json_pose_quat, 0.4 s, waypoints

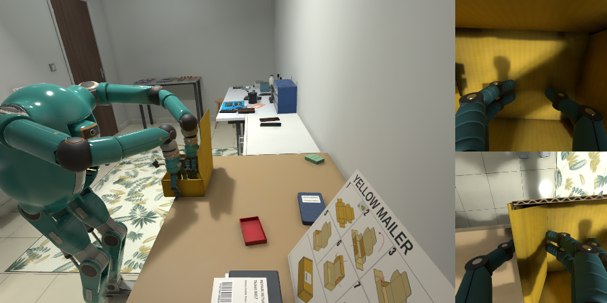R 536 -104 829, 6 5 -100, 2 100 5, 41, tips 0 -27 146, 12 31 147, -12 31 148. L 565 43 818, 0 -1 -100, 2 100 -1, 47, tips 0 31 144, 12 -33 146, -12 -33 146. Base. Camera 833 -971 1357, -10 91 -39, 99 8 -7
{"right": {"position": [0.536, -0.104, 0.829], "rotation": [0.031, 0.011, 0.999, 0.023], "gripper": 0.041, "thumb": [0.000, -0.027, 0.146], "index": [0.012, 0.031, 0.147], "middle": [-0.012, 0.031, 0.148]}, "left": {"position": [0.565, 0.043, 0.818], "rotation": [0.002, -0.011, -1.000, 0.006], "gripper": 0.047, "thumb": [0.000, 0.031, 0.144], "index": [0.012, -0.033, 0.146], "middle": [-0.012, -0.033, 0.146]}, "base": [0.000, 0.000, 0.000]}

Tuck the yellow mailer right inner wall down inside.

{"right": {"position": [0.537, -0.112, 0.827], "rotation": [0.031, 0.012, 0.999, 0.020], "gripper": 0.018, "thumb": [0.000, -0.011, 0.141], "index": [0.012, 0.017, 0.144], "middle": [-0.012, 0.017, 0.144]}, "left": {"position": [0.562, 0.046, 0.806], "rotation": [0.008, -0.010, -1.000, 0.002], "gripper": 0.059, "thumb": [0.000, 0.037, 0.146], "index": [0.012, -0.037, 0.146], "middle": [-0.012, -0.037, 0.147]}, "base": [0.001, 0.000, 0.000]}
